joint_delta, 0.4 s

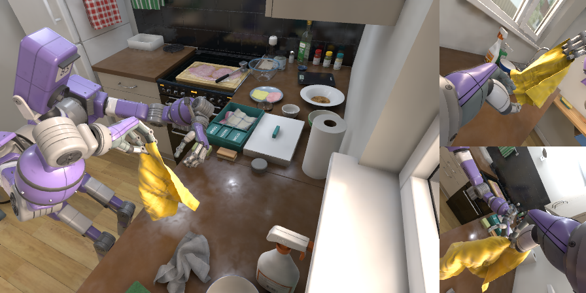R joints 127 24 -26 55 95 -104 -64, 596 -140 333, 37 31 -88, -17 95 26, 0, tips 12 45 123, 22 49 125, 2 50 126, -12 47 122. L joints 99 19 -33 63 102 -75 24, 615 -4 182, -46 -79 -40, -86 50 0, 35, tips 15 -22 124, 21 -72 126, 4 -72 125, -13 -72 122. Torso joints 369. Base. Camera 934 -534 754, -25 71 -66, 96 29 -5

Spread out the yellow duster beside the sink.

R512488508458527456448500t508535480i497477487m504486492r500500500 L569406505313551411398500t500500500i500500500m500500500r500500500 B500500500
